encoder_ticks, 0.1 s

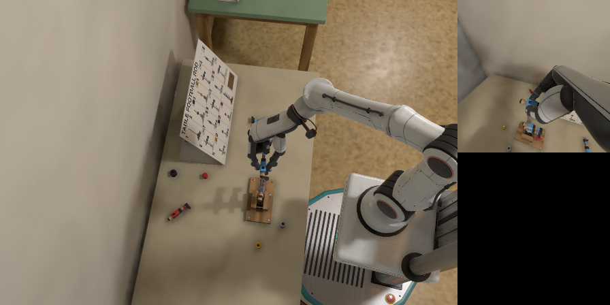R joints 33 -7 134 -103 -64 132, 469 -22 409, -5 52 -85, 99 11 1, 3, tips 22 48 176, 23 82 178, 9 64 89, -14 62 79, -31 60 72. Torso joints 589. Base. Camera 404 454 1759, 12 -34 -93, -97 -25 -4
2423,1965,3575,879,1315,3547,3,22,48,176,23,82,178,9,64,89,-14,62,79,-31,60,72,589,0,0,2048

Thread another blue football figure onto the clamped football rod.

2419,1970,3578,878,1317,3543,0,23,60,173,24,71,175,9,64,89,-15,62,79,-31,59,72,589,0,0,2048
